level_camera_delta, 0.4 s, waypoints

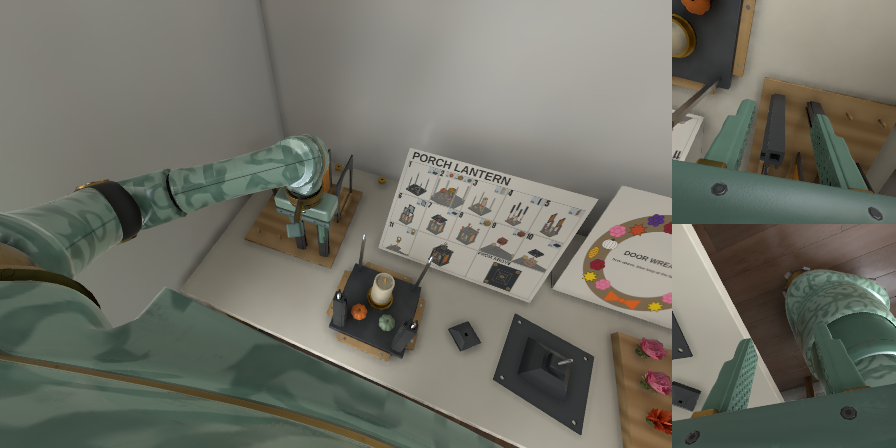R 325 596 -108, 1 100 1, -51 1 -86, 48. L -55 534 347, 1 100 -1, -93 1 36, 48. Base. Head 24 55. Camera 755, 0 82 57, 100 0 0

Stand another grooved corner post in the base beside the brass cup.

R500500500 L457513590500497500500 E500499
